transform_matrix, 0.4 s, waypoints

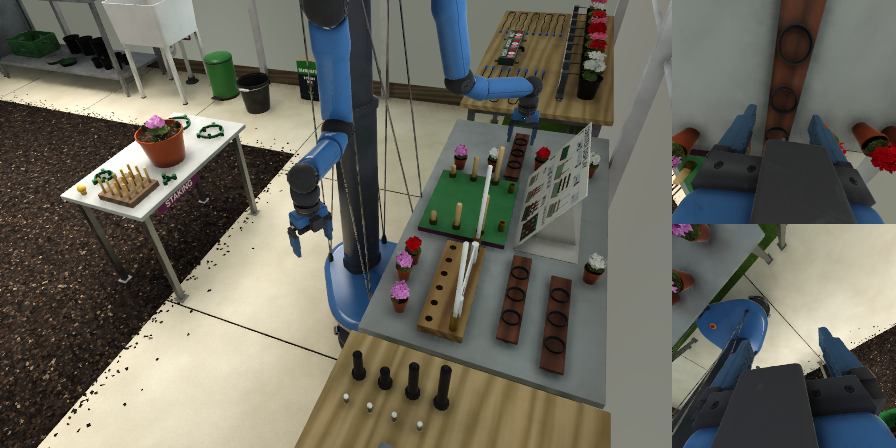R 266 -451 221, 0 0 -100, 0 -100 0, 94. L 196 580 90, 0 1 -100, 87 49 1, 76. Base. Camera 1085 -888 1097, -63 40 -66, 59 80 -8
right matrix: 1.000 0.000 0.000 0.266 0.000 -1.000 0.000 -0.451 0.000 0.000 -1.000 0.221; gripper: 0.094
left matrix: -0.491 0.871 0.003 0.196 0.871 0.491 0.006 0.580 0.004 0.006 -1.000 0.090; gripper: 0.076
base: 0.000 0.000 0.000

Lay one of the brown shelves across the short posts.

left matrix: -0.491 0.871 0.002 0.195 0.871 0.491 0.003 0.582 0.002 0.003 -1.000 0.021; gripper: 0.036
